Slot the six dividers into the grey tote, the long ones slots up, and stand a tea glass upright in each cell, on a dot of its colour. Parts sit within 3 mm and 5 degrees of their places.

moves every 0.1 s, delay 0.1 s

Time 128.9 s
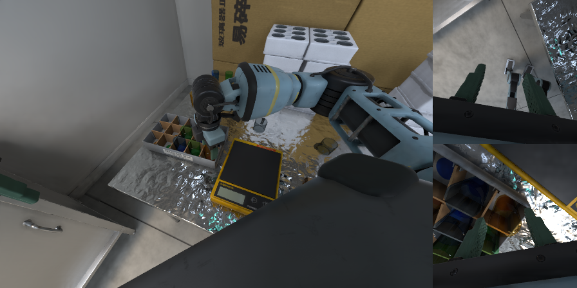C552 R494603325500600501545501411058e571548328 L410565267500600500588500547057e368533208 E474552

R500494500
R501484500
R507478506500500499500
R519477515501501498500e515484499
R529481524501502498500
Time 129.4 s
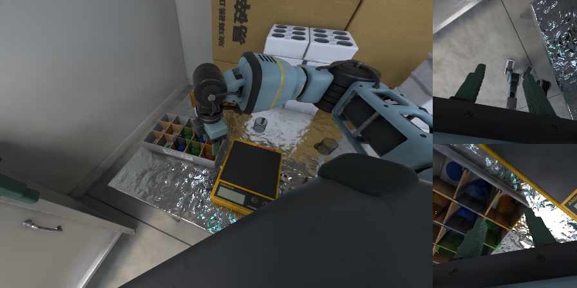C552 R497596327501600501545501411058e572545328 L410565267500600500588500547057e368533208 E474552

R535488528501502497500
R537493530501503497500
R538496531502503497500
R538498531502502497500
R538500531501502497500
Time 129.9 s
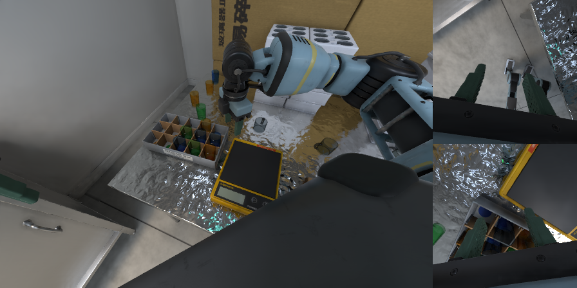C552 R519590344506600504540501409058e590541324 L410565267500600500588500547057e368533208 E474552

R535500529501502497500e518496493
R529500525501502497500e514495494
R522500519501501498500
R515501511501501499500
R508500506501501499500
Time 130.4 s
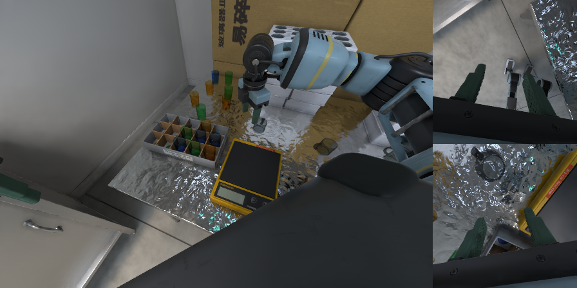C552 R533591355510599504538500407058e597540322 L410566267500600500588500547057e368533208 E474552

hold
hold
R500500500
hold
B503501501
B512505503
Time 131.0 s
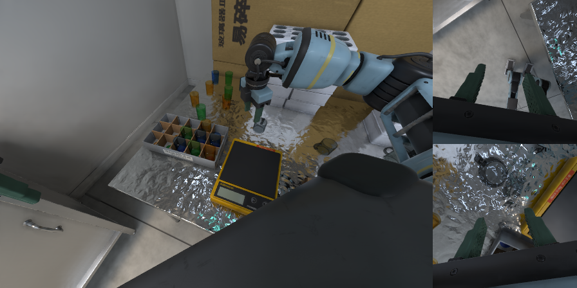C552 R534591357511599505537501407058e598540322 L410565267500600500588500547057e368533208 E474552

B525510505
B538515507
B547518510
B552521511
B555522512
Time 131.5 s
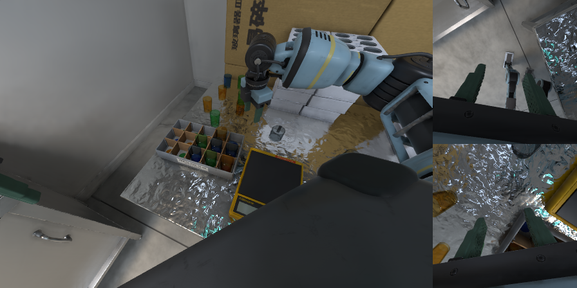C552 R534591356511599505537501407058e601540319 L410566267500600500588500547057e370533206 E474552

B554522512
B550520511
B543517509
B532513507
B520508504
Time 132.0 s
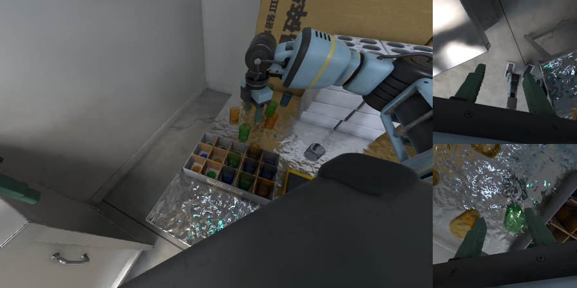C552 R534591356511599505537500407058e599540321 L410566267501600499588500547057e369533207 E474552

hold
hold
hold
hold
hold
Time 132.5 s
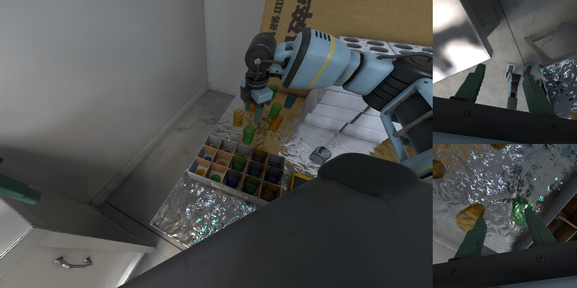C552 R534591357511599505537501407058e597540322 L410565267500600500588500547057e368533208 E474552

hold
hold
hold
R509500508500501499500
R519500516
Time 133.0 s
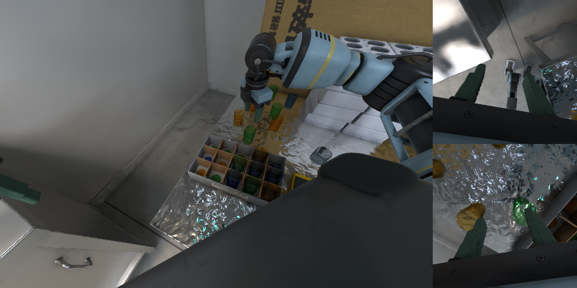C552 R536591358511599505537500407058e598540321 L410566267500600500588500547057e368533208 E474552

R530500524501501498500
R538499531502502497500
R541499534502503497500
R542500535501503497500
R542500535501502496500
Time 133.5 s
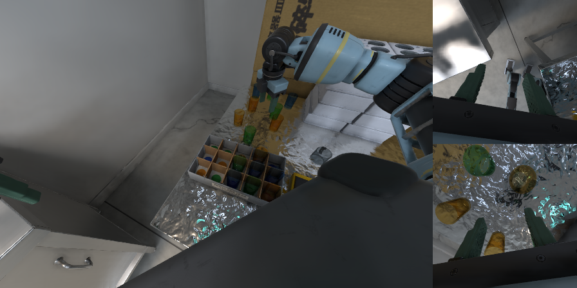C552 R556591374516599506533500406058e603540319 L410566267500600500588500547057e368533208 E474552

R542500535502502496500
R543500535502503496500e498496501
R543501535501503496500e493495503
R542502536502502496500
R540504535502502496500
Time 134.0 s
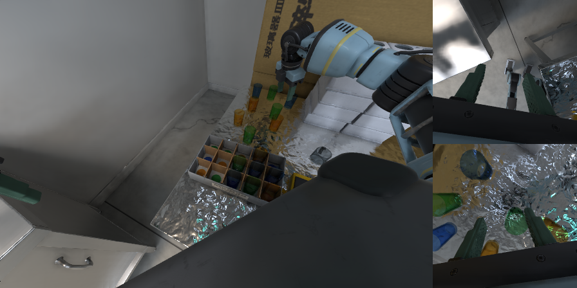C552 R579592393523597507529500404058e600540320 L410566268500600500588500547057e368533208 E474552

R536507530501502497500
R528509524501502497500
R517510515
R508509508
R503505503501500499500
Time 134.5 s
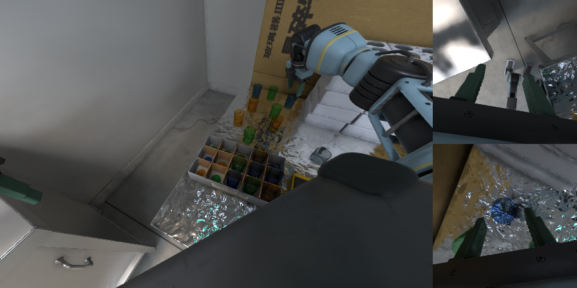C552 R593597404527596506526499403058e591542324 L410566267500600500588500547057e368533208 E474552

hold
hold
R499504500
R499509500
R501514501
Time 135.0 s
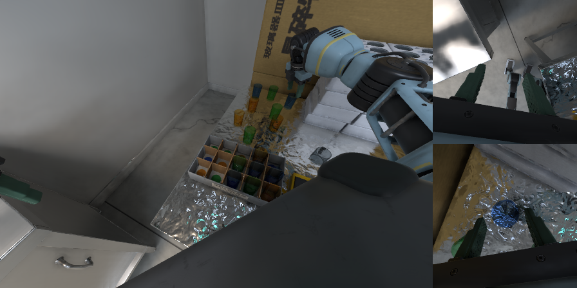C552 R593599404527596507526500403058e591543324 L410566267500600500588500547057e368533208 E474552

R503515501
R503513501
R503510501
R501506501
hold
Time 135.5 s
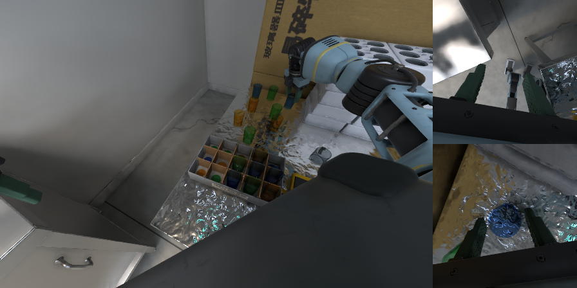C552 R594605404527596507526500403058e590546324 L410566267500600500588500547057e368533208 E474552

hold
R500499499500500500476
hold
R501500500
hold
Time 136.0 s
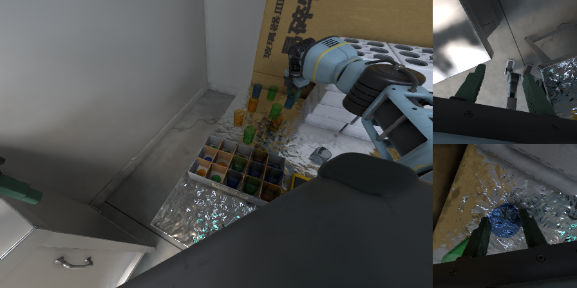C552 R594605404527596507526500403043e591545324 L410566267500600500588500547057e368533208 E474552

R499498500
R499489500
R500476500
R500464498500504500500
R498458494500509500500
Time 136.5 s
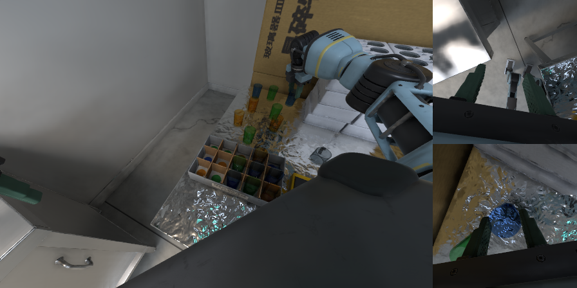C552 R594595404527596507524500403043e591541324 L410566267500600500588500547057e368533208 E474552

R493461483500514500500
R489468472500517500500
R486478465500518501500
R483486460499519501500
R481492458499519501500
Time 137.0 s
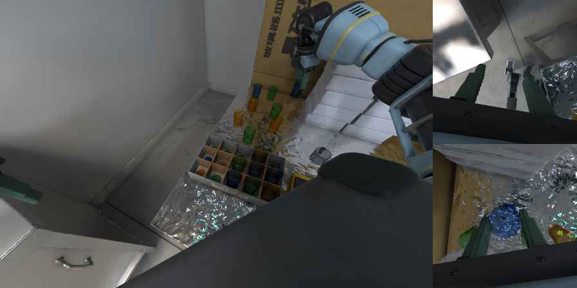C552 R587580389528596499493501400043e602536319 L410566267500600500588500547057e368533208 E474552

R480495457499519501500
R480498457499519501500
R481500458499519501500
R481501457499519501500
R480501456499519501500e512500492
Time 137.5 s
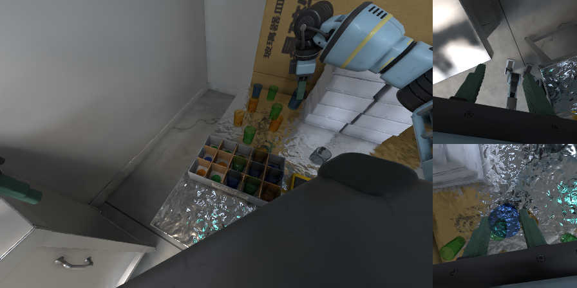C552 R577578366525596490458501409043e612538313 L410566267500600500588500547057e368533208 E474552

R480501457499519501500e511498492
R479501457498519501500
R479501457498519501500
R480501457499519501500
R479501457499519501500
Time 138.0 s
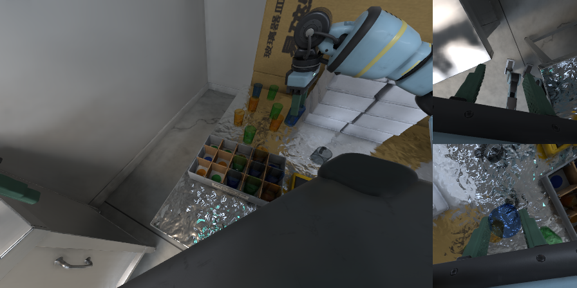C552 R567578345521596482432501427043e616537310 L410565267500600500588500547057e368533208 E474552

R479502457499519500500
R479503457499519500500
R480504459499519501500
R483506463499515501500
R486508469498511501500
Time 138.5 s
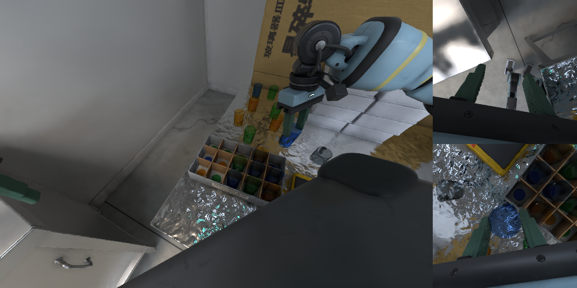C552 R555579320513596477410502456043e620538307 L410565267500600500588500547057e368533208 E474552

R490509480
R494508490499502500500
R497505495
hold
hold
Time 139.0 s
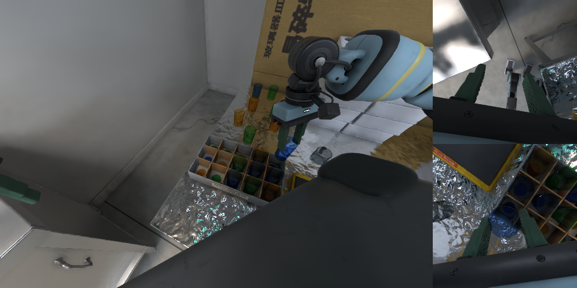C552 R552582314511596475408501462043e619539307 L410565267500600500588500547057e368533208 E474552

hold
R499509501
R498520501501500500500
R499529501e499504500
R499534500
R500532500500500500500
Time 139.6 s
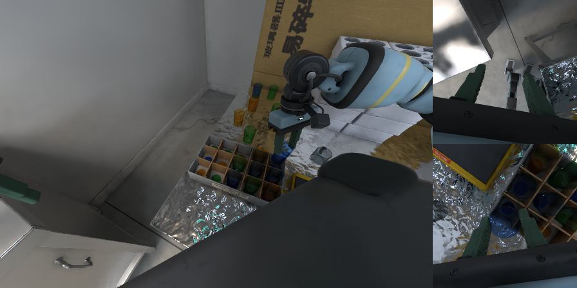C552 R552593315512596475408501462043e619541307 L410566267500600500588500547057e368533208 E474552

R500525500
R500516500
R500510500
hold
hold
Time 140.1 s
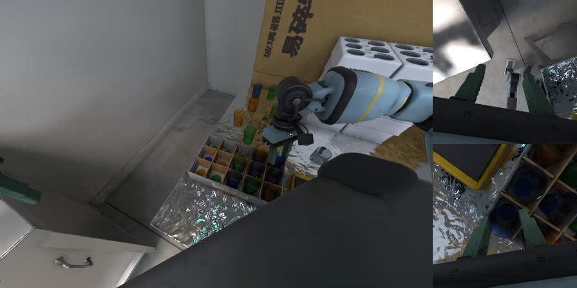C552 R552603315512596475408502461043e619544307 L410566267500600500588500547057e368533208 E474552

hold
R500501500
R500502500500500500514
hold
hold
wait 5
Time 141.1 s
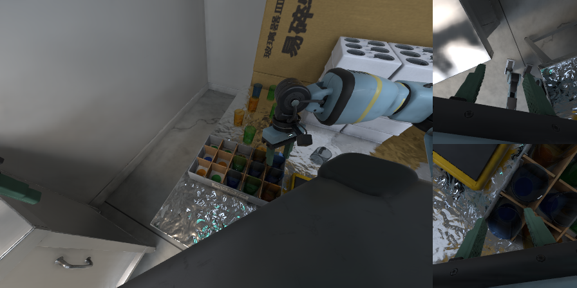C552 R552604315512596475408502461057e619544307 L410566267500600500588500547057e368533208 E474552

R500498500
R500489500
R500478504501500500500
R500475520505501502500
R501477538509503504500
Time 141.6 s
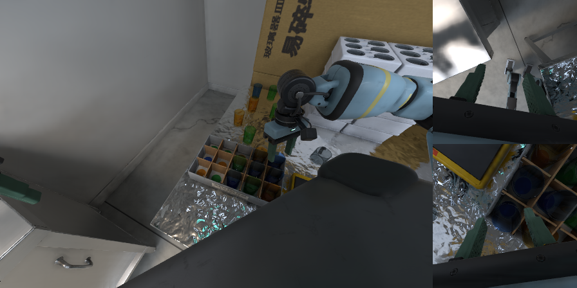C552 R552596319511597479408502462057e619542307 L410566267500600500588500547057e368533208 E474552

R502484550511504505500
R501492555511503504500
R501496557511503504500e495496505
R501498557512503504500e493497506
R501499558512503504500e492499507
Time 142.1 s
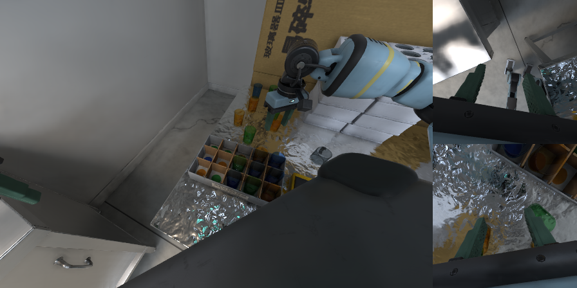C552 R553591348502600499405501469057e618540309 L410566267500600500588500547057e368533208 E474552

R501500558512503504500
R502500558512504504500
R502500558513504504500
R502499559513503503500
R502499558513503503500
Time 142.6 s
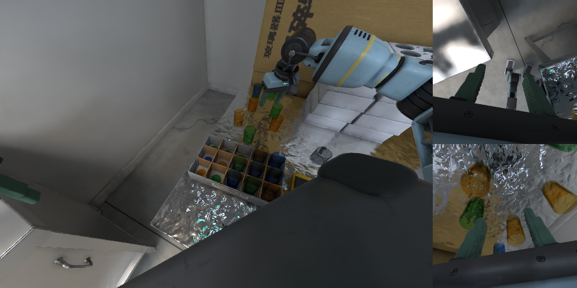C552 R554591380495598520403501475057e611541314 L410565267500600500588500547057e368533208 E474552

R501500558513504503500e482501511
R502501559513504503500e479499513
R502502558513503503500e476503514
R502503556512503503500
R501506549511503502500
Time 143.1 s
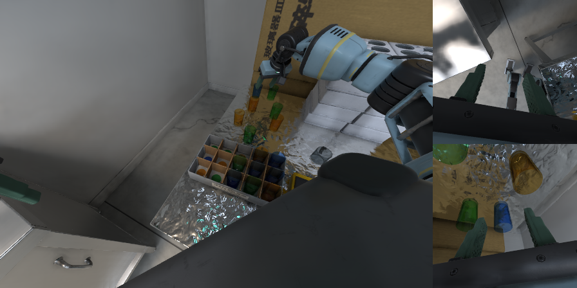C552 R556591411492591541402499482057e598543321 L410565267500600500588500547057e368533208 E474552

R501510539510503501500
R500511524507502501500
R500509512504501501500
R500506505
R499503501501500500500
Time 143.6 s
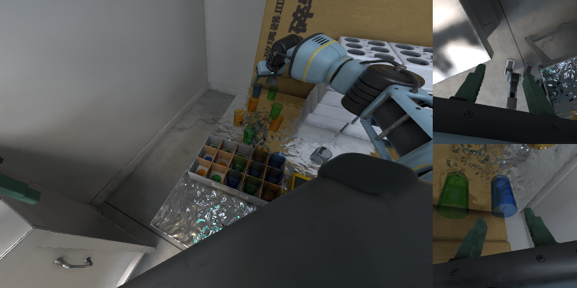C552 R556596423492586551401499485057e590546324 L410566267500600500588500547057e368533208 E474552

hold
R500500500
hold
R500505503
R500510506501500500500
R499515508
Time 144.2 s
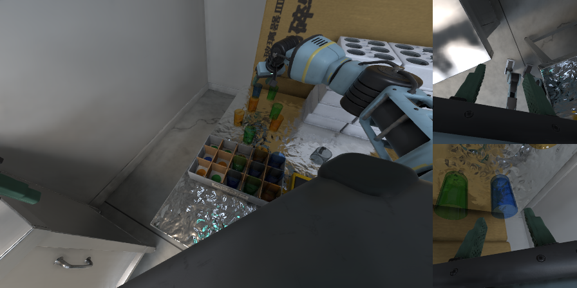C552 R556598424492586551401500485057e589547325 L410566267500600500588500547057e368533208 E474552

R499517510
R498514509
R499509506
R500505503
hold
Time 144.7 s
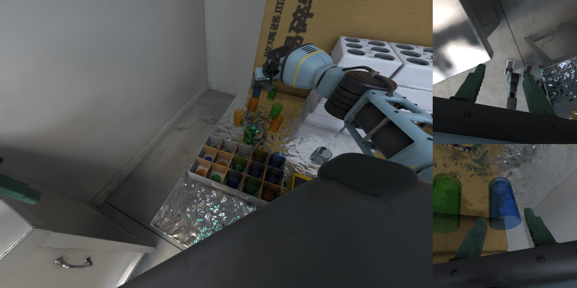C552 R556605428492585552401500485057e582550326 L410566267500600500588500547057e368533208 E474552

hold
R500500500500500500476
hold
hold
hold
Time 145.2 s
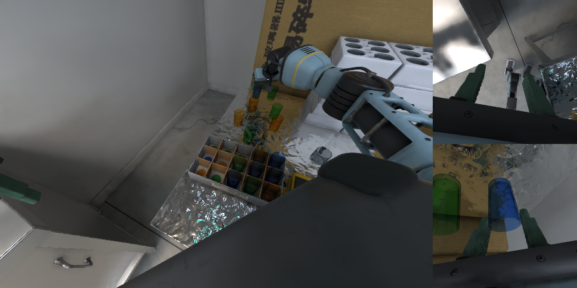C552 R556605428492585552401500485044e582550326 L410566267500600500588500547057e368533208 E474552

R500498500
R500489500
R500477500
R499464498500499500500
R497455494
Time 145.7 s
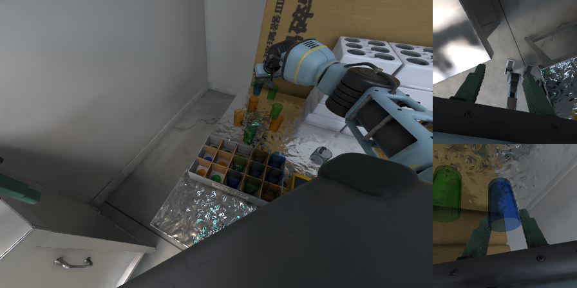C552 R555595428491585552401500484043e583546326 L410566267500600500588500547057e368533208 E474552

R490457483500498500500
R483465472500497500500
R478475464500497500500
R475484459499497500500
R473492456499497500500e520494491
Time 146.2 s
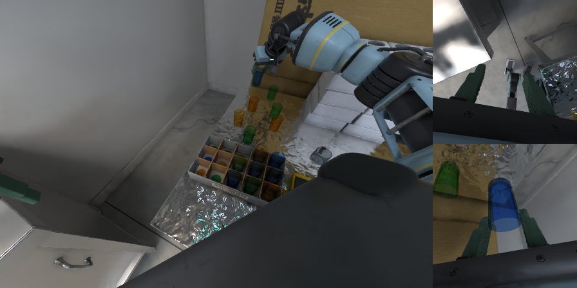C552 R546578413489585552402500480043e596539322 L410566267500600500588500547057e368533208 E474552

R473497455499497500500e518495491
R472499454499497501500
R473501455499497501500
R472500455499497500500
R472502455499497500500
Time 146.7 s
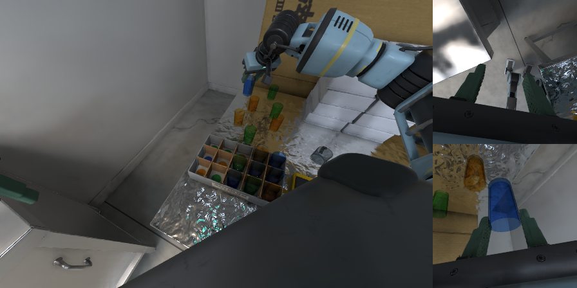C552 R531576388487585551403500475043e603538319 L410565267500600500588500547057e368533208 E474552

R472502455499497500500
R473502455499497500500
R472501455499496500500e492498504
R472501456500496500500e490496505
R472501455500497500500e485495507
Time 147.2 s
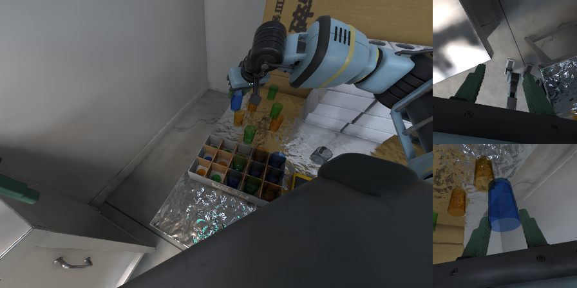C552 R516577364483585550405500469043e600538320 L410566267500600500588500547057e368533208 E474552

R473501456499497500500
R473501456499497500500
R473502456499497500500
R473503455500497500500
R474504457500497500500e467497509
